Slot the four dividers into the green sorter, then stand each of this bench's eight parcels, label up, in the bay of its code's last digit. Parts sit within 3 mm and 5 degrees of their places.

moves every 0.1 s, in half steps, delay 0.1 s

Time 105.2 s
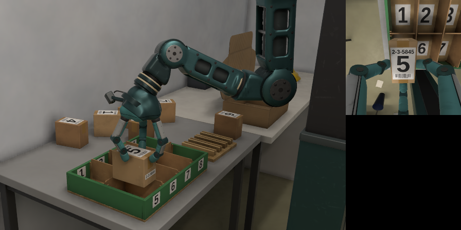C520 R484601461500600501587500549055t500463652i532518652m471517652e563561479

R500502500i491492497
R501516498i491492497
R501536498502500504500i491492497
R501550498i491492497
R503556499i492492497
R503552499i492492497
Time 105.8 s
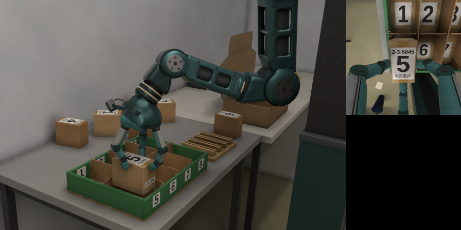C520 R484607461498600501587501549055t500463652i532518652m471517652e565561480

R500544500i492492497
R500530500i492492497
R500518500t500506498i494494497m505497498
Rt500502499i498498499m502499499
Rt500499500i501500500m499500500
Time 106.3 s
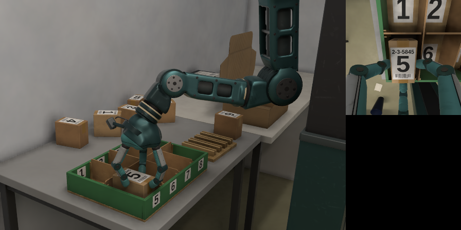C520 R485618461498600501587501549055t500463652i532518652m470517652e566561480

Rt500499500i501501500
Rt500498500i501501500m498501500
Rt500498500i502501500m498501500
Rt500498500m498501500
Rt500499500
Rm497502500
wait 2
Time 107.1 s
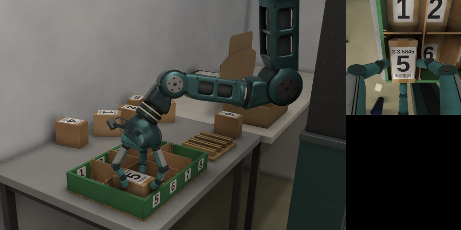C520 R485618461498600501587501549063t500459652i535520652m466519652e566561480

R500482500
R497462505
R485442524500492500500
R470434547500484500500t500497500i503502500m497502500
R451446573501474498500
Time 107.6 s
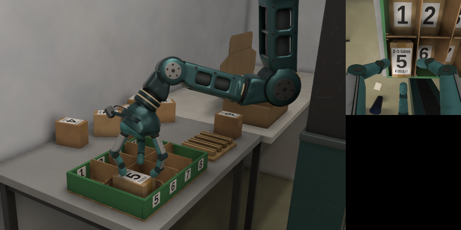C520 R483609464497600501586502552065t500459652i535520652m465520652e565561479

R441466590499466497500t500497500
R434484601499462497500
R432494604499460497500
R434500605499460497500
R436504602501462498500
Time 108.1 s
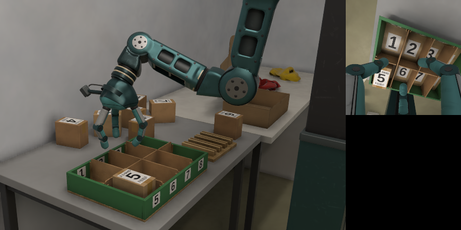C520 R467602488499600500565501576071t500456652i538522652m462522652e542562480

R444510590501470498500
R453514572501480498500
R470520547503488499500
R485520524502494501500
R496514510
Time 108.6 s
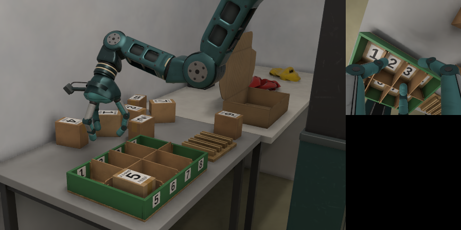C520 R455606507501600500548500588071t500456652i538522652m462522652e522555493

R499504502
hold
hold
B500500499
B500500492
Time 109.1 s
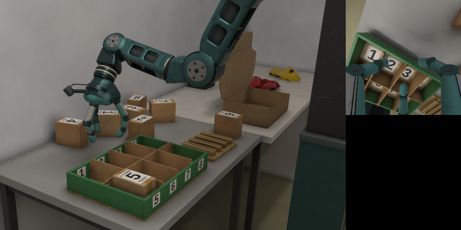C520 R454607508500600500548500588071t500456652i538522652m462522652e521555493

B500500479
R502500501 B500500463
B500500450
R502500504 B500500439
B500500431
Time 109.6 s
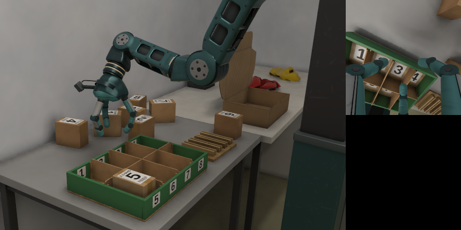C520 R460607520500600500558500582071t500456652i538522652m462522652e524555497

B500500425
B500500424
B500500426
B500500431
B500500439
